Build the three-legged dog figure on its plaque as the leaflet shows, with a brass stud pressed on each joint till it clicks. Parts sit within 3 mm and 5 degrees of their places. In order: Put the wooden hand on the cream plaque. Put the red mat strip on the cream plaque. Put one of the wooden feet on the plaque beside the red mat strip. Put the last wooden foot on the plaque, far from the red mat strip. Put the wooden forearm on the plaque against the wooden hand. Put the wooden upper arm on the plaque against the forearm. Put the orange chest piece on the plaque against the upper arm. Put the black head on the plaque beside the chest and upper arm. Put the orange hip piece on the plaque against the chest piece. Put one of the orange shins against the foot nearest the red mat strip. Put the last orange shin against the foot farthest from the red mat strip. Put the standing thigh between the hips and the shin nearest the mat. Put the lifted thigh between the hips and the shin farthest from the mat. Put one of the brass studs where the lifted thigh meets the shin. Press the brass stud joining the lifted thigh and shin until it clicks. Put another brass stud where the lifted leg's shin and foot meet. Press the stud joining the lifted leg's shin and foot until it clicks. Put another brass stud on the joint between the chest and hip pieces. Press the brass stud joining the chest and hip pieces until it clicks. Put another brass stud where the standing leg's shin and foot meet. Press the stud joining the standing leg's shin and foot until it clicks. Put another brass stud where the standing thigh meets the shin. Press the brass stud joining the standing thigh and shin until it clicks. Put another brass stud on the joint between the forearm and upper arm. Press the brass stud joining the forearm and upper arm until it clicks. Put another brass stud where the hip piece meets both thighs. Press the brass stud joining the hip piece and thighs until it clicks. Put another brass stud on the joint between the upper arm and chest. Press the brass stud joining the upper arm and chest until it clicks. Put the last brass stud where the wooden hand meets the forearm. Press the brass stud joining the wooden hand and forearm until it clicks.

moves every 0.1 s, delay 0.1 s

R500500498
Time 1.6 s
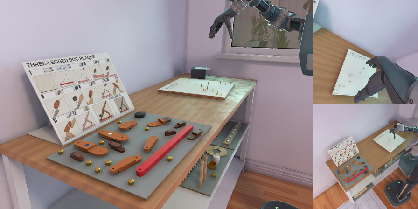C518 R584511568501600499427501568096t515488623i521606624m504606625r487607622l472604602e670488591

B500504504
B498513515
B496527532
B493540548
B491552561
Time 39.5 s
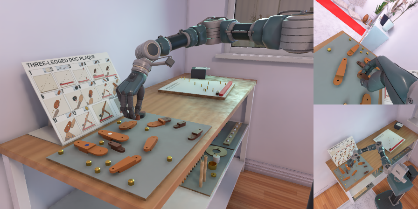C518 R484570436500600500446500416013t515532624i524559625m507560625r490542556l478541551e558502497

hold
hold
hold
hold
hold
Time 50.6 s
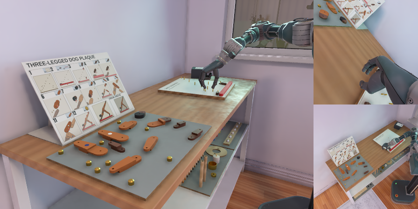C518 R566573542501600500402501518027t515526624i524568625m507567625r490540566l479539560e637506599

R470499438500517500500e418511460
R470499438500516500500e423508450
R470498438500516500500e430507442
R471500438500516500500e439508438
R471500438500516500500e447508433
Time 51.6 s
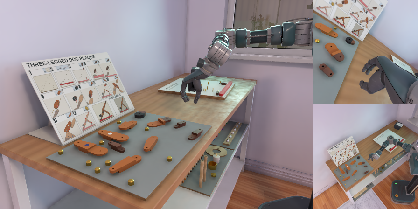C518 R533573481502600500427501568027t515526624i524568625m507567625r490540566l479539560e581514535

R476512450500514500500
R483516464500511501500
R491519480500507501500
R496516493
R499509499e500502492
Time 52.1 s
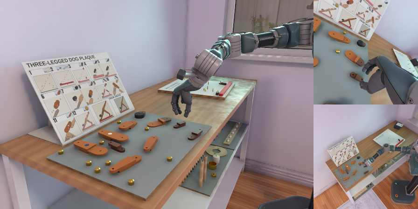C518 R524580461502600500441501581027t515526624i524568625m507567625r490540566l479539560e581520511

hold
hold
hold
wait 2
R502498500
hold
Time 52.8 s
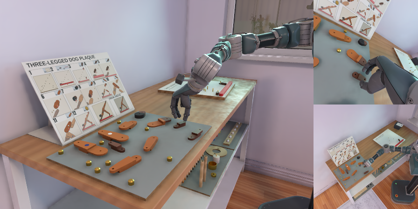C518 R524582461502600500441501581027t515526624i524568625m507567625r490540566l479539560e581519511

R502499500
hold
hold
R501507501
R500514502
R501517502
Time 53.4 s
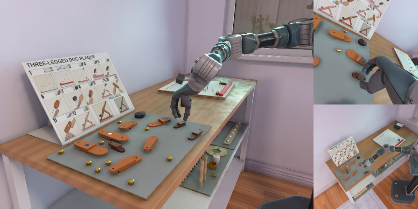C518 R524583462502600500441501581027t515526624i524568625m507567625r490540566l479539560e581520511

R501514500
R502508500
hold
R501500500
hold
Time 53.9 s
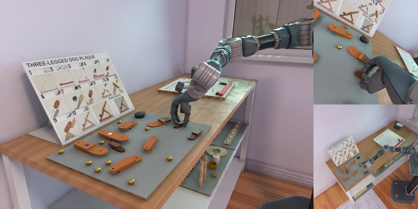C518 R524588463502600500441501581027t515526624i524568625m507567625r490540566l479539560e581523511

Rt500502500i499498500m500498500
Rt500504500i499496500m500495500
Rt500504500
Rt500504500i500496500m500495500
Rt500504500i500496500m500495500
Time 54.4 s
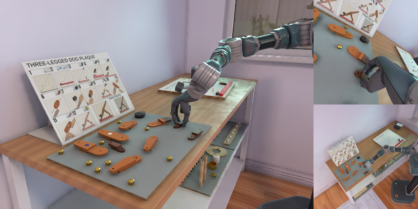C518 R524588462502600500441501581018t515530624i523563625m507562625r490540566l479539560e581523511

Ri500496500m500495500
Rt500501500i500501500m499499500
Rt501509497i500497499m499497498r500500499l500500499
Rt502518494i499493497m499493496r500500497l500500497
Rt502522492i498489497m499490495
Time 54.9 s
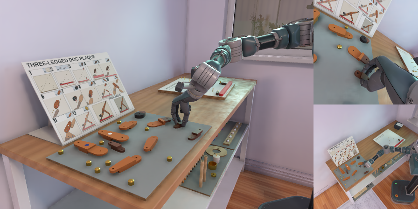C518 R524588462502600500441501581014t515533624i524562625m506560625r490540565l479540558e581523511

R502497499i498489496r500500497l501500497
R502488499m500489495r500500497
R501477501500499500500i499489496l501501498
R501465508500494500500r500500497l500500498
R501458517500489501500e495476531
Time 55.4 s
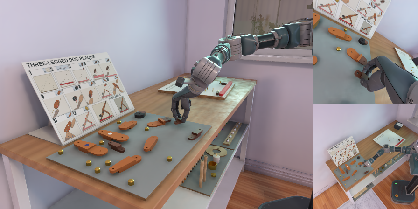C518 R524580463502600500439501579013t515533624i524561625m507559625r490540561l479540555e580519514

R500464535500486501500m499490496r500501497l500500498e498477549
R500475549500485501500e504484561
R500488556500485500500e510490565
R500494553500486500500r500501498l500501498
R501499544501489500500
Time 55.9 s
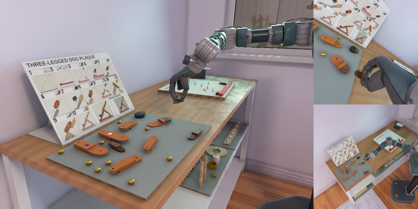C518 R523569487501600500421501561013t515533624i524561625m506559625r490541558l479540552e583511543

R501499532500492501500
R501500517m499490495r499501499l500501499
hold
hold
hold
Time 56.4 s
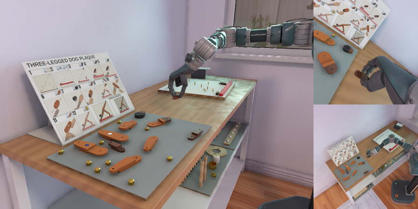C518 R523569495500600500417500555013t515533624i524561625m506559625r490542556l478542551e586511553

hold
B498496500
B493489499
B487479499
B481471498
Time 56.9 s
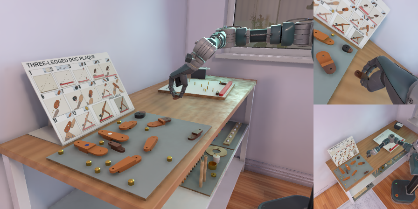C518 R524570499500600500417500556013t515533624i524561625m506559625r490542556l478542550e588511557

B476463498
B472457497
B469452497
B467449497
B465447497
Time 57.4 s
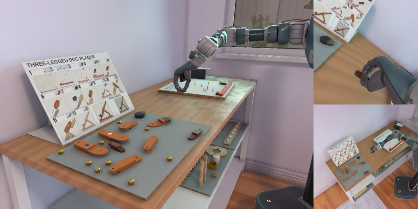C518 R532569527500600500417500556013t515533624i524561625m506559625r490542556l478542550e596511583

B465446497
B465446497
B467448497
B469452497
B472457498
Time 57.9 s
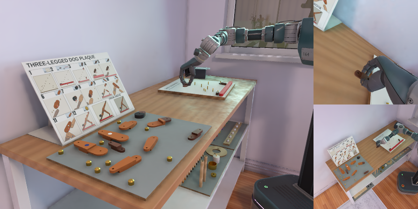C518 R542569559500600500418500557013t515533624i524561625m506559625r490542556l478542550e607511615

B475463498
B480470499
B486478499
B491486499
hold
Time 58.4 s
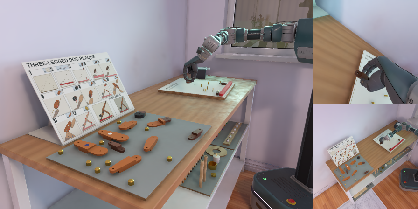C518 R548569576500600500418500558013t515533624i524561625m506559625r490542556l478542550e612511631

hold
hold
hold
hold
hold
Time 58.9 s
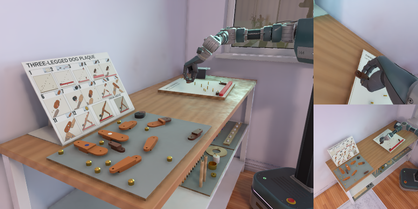C518 R548569576500600500418500558013t515533624i524561625m506559625r490542556l478542550e613511631

hold
hold
R501500511500497500500
R501500525500493500500
R501501543500488500500
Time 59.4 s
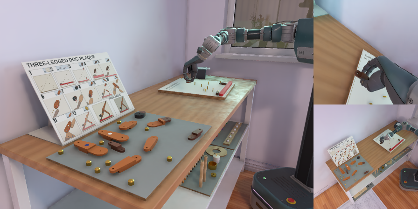C518 R548570580500600500416500554013t515533624i524561625m506559625r490542556l478542550e615511636

R501501552500484501500t501521493r500501500
R501502560500481501500e537494549
R501501564500480500500
R501501566500479500500
R501502566500479500500
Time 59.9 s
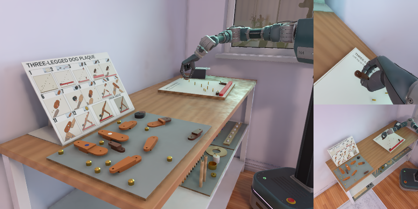C518 R548571611501600500403501524013t515533624i524561625m506559625r490543556l478542550e634509659

R501502567500479501500
R501501567500479501500
R501501565500479501500
R501502563500479500500
R501502563501479500500
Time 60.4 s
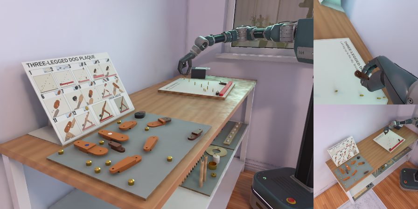C518 R548572644501600499401501488013t515533624i524561625m506559625r490543556l478542550e650508670

R501502562501479501500
R501503558500481501500
R501504551500483501500e486506492
R501507536500487501500e482505491
R501511521500492501500
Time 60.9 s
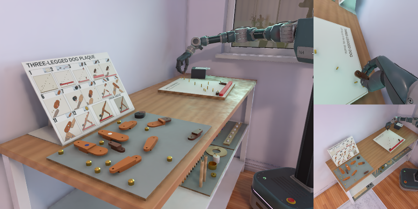C518 R548575673500600499409500459013t515533624i524561625m506559625r490543556l478542550e647510669

R501508509501496500500
hold
hold
hold
hold
R502499498
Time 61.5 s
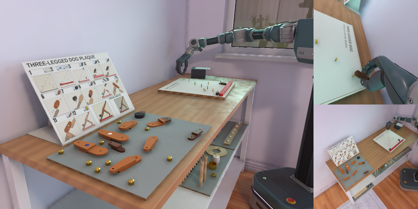C518 R547577675500600500410500456013t515533624i524561625m506559625r490543556l478542550e645511668

hold
hold
hold
R503503499500499500500
R504507499
R503506499500499500500
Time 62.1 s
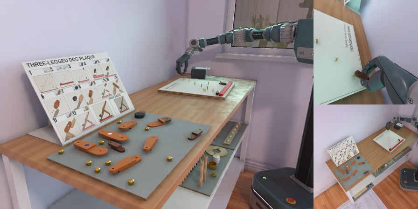C518 R548579675500600500411500455013t515533624i524561625m506559625r490543556l478542550e645512668

R502501499
hold
hold
Rt502521492i498489496m500491496
hold
R502502499
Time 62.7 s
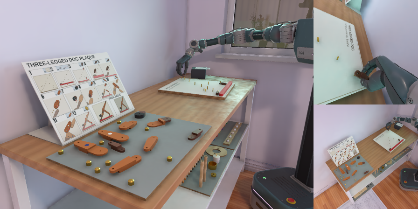C518 R548579675500600500411500455013t515533624i523561625m507560625r490543556l478542550e645512668

R502506499
R501509499
R501510498
R501510498
R502508499
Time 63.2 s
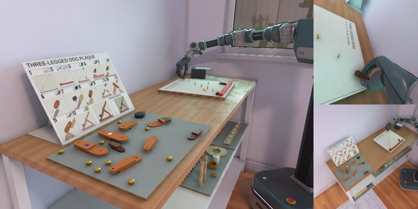C518 R548584675501600500411501455013t515533624i523561625m507560625r490543556l478542550e644514667

R502504499500499501500
hold
R502500499500500500500
R501500499
hold
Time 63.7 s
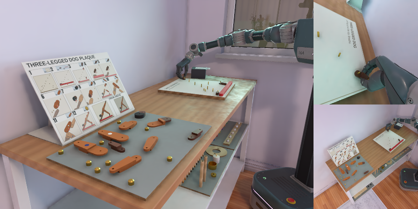C518 R548585675500600500411500454013t515533624i523561625m507560625r490543556l478542550e644514666

hold
Rt502516495i498491497m499493497
Rt500505498i499497499m500497499
Rt500499500i500501500m500501500
Rt500499500
Rt500499500i500502500m500502500
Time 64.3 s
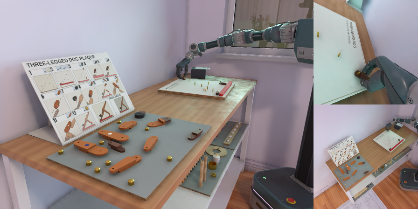C518 R548585675500600500411500454016t515531624i523562625m507561625r490543556l478542550e644514666

Rt500498500i500502500m500502500
Rt500494500i500506500m500507500r500499501l500499501
Rt500493500r500499502l501497503
Rt501493500r500498506l500499504
Rt501495500r500499504l500499503
Rl501499505
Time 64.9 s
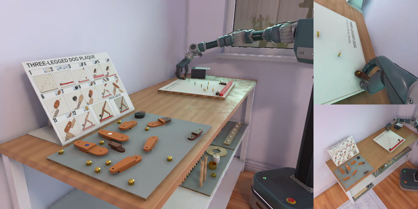C518 R548586675500600500411500454030t515524624i523569625m507568625r490541560l478540554e644514666

R502497499t500500501r500500502l501499504
R502494499t500502500l501500504
R502484499t500502500r500500502
R502474496r500500502
R503466481500497500500r500500502
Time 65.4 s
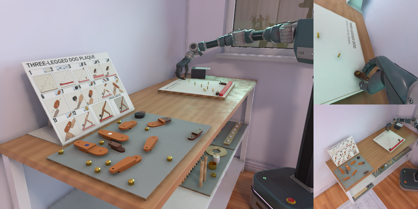C518 R548582675500600500411500455030t515524624i523569625m507568625r490541563l479539559e645512668

R503466463500495500500r500500502
R503474446501493500500
R504485436501493499500r500499501
R504493431500493499500
R504497431499493500500e491497496
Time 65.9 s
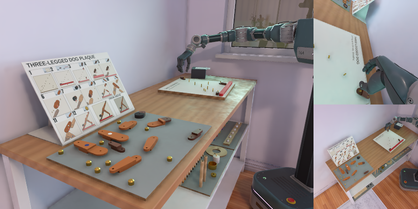C518 R549570652501600501416501446030t515524624i523569625m507568625r490540566l479539559e648509670

R504499433500493500500
R504499438500493500500
R504499448500495499500
R504499461500496500500
R503499478
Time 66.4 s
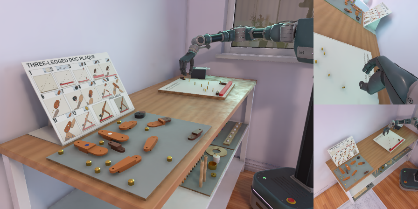C518 R550570622501600501422502438030t515524624i523569625m507568625r490540566l479539559e643509666

hold
R501499499
hold
B500501500
B503503500
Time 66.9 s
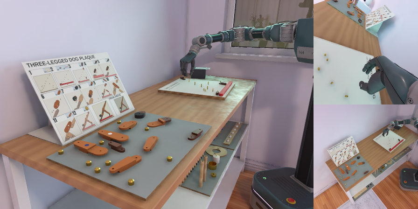C518 R551570619501600501423501436030t515524624i523569625m507568625r490540566l479539559e642509666

B507507500
B512512500
B517517500
B523522500
B528527500
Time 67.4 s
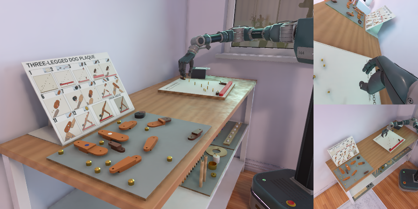C518 R546570611501600501423501436030t515524624i523569625m507568625r490540566l479539559e637509658

B532531500
B536535500
B540539500
B543543500
B546546500
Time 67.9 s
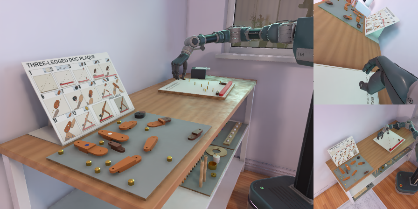C518 R532570588501600501423501436030t515524624i523569625m507568625r490540566l479539559e624509635

B549548500
B551550500
B553552500
B554553500
B555554500
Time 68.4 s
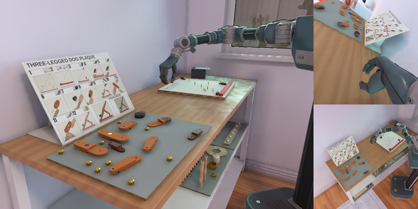C518 R513570557501600501423501436030t515524624i523569625m507568625r490540566l479539559e605509604

B555555500
B555555500
B555554500
B554552500
B552550500
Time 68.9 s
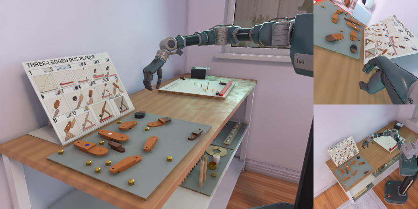C518 R493570523501600501423501436030t515524624i523569625m507568625r490540566l479539559e585509570

B549548500
B546546500
B544544499
R497501488501500499500 B544542496
B541540497
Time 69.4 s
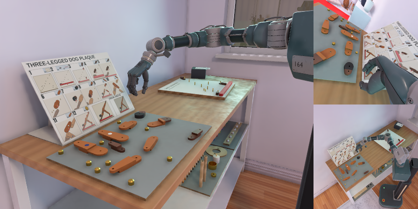C518 R478569497500600500423500436030t515524624i523569625m507568625r490540566l479539559e566509542

B535535499
B527527501
B521520502
B515515503
B511511502
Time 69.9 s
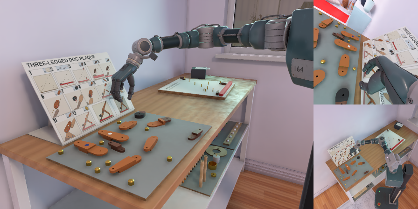C518 R467569479501600500423501437030t515524624i523569625m507568625r490540566l479539559e556509524

B507507501
hold
hold
hold
hold
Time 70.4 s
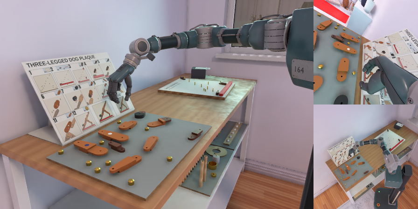C518 R465569477501600500423501436030t515524624i523569625m507568625r490540566l479539559e554509522

hold
hold
hold
R500501496
R500502486500499500500
R501503472500497500500
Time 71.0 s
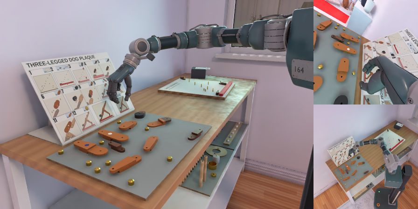C518 R465569476501600500423501436030t515524624i523569625m507568625r490540566l479539559e553509521

R501504455500496500500
R502505443500494500500
R503506434500493500500
R504506431500493500500e481500483
R504506429500493500500
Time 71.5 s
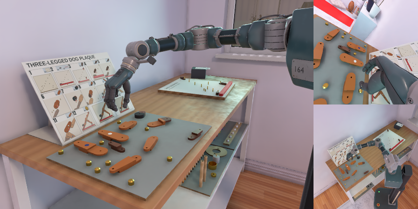C518 R467571450501600500429501429030t515524624i523569625m507568625r490540566l479539559e543511512

R503508430500493500500
R503513436500493500500
R502516446500494500500
R501519464500496500500
R500520481500498500500
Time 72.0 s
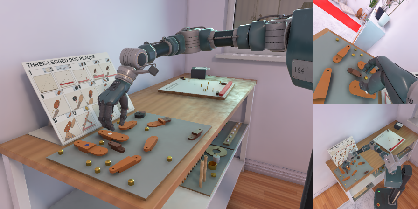C518 R469576419501600501438501422030t515524624i523569625m507568625r490540566l479539559e531514496

R499514493
R500507497
hold
hold
hold
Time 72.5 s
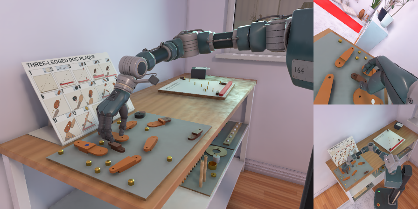C518 R469580416501600501439501421030t515524624i523569625m507568625r490540566l479539559e530516495

hold
R498502499
R497504500
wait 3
R500509498500499500500i500501500m500499500e506499510
R500517498t500505499i500499500m500497499r500500499l500500499e506502509
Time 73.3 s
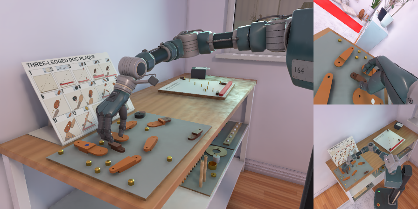C518 R468581417501600501439501421030t515524624i523569625m507568625r490540566l479539559e530516495

R500521499t500502500m500499500r500501500l500499500e506504509
R500519499t500503500m500499500l500499500
R500512499t500507499i500497500m499497499r500501498l500500498
Rt500499500i501500500m500501500r500500501l500501500
Rr500499501
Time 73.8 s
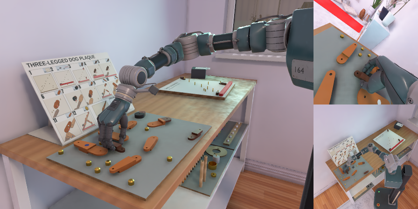C518 R469588417501600501439501420021t515530623i523567625m506565624r490541565l478539558e530518494

hold
Rt500501501i500498501m500498501
Rt500504500i500496500m500496500
Rt500504500i500495500m500495500
Rt500504500i500494500m500495500
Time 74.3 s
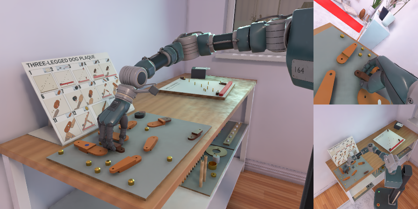C518 R469588417501600501439501420021t515529624i524565625m507564625r490540566l478539559e530518494

Rt500504500m500495500
Rt500503499i499498499m500498499
Rt501512496i499495498m499495497r500501498l501500499
Rt502520493i498492497m499492496r500500497l501500497
R499500499t502522492i498490496m499490495r500500497
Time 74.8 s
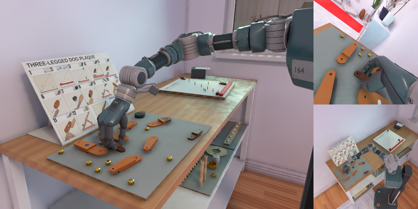C518 R469588417501600501439501420016t516531624i524562625m506561625r490540565l479539559e530518494

R499490499500501500500i498489496r500500497l501500497
R501478501500503500500r500500497
R509470512500512500500m500490496r500500497l500500498
R518471525500522500500r500500497l500500498
R527479538500529500500
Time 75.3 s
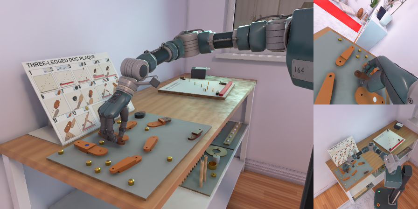C518 R471579420501600501431501428015t516532624i523562625m506561625r490540561l479540554e534513501

R532489545500532499500t501521493r500501497l500501498
R535497548500533499500
R536500549501534499500
R536502549501533499500r500501499l500501499
R536503549501533499500
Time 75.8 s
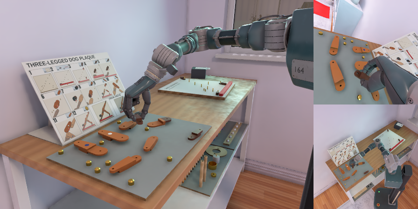C518 R488573444500600500403500476015t515532624i523562625m506561625r490541557l479541552e551511520

R536503550501533499500
R536503550501533499500r499501499
R536503550501533499500
R537503549501533499500
R536503549501533499500
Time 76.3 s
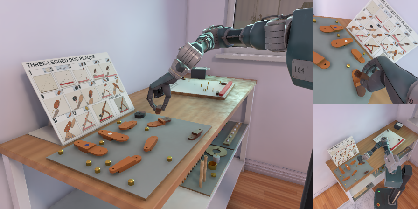C518 R507573470500600500406500533015t515532624i523562625m506561625r490542556l478542551e570509531

R536503550501533499500
R536503550500534499500
R537503550500534498500e557486514
R537503549500533498500e558488510
R537503549500533498500e558489506
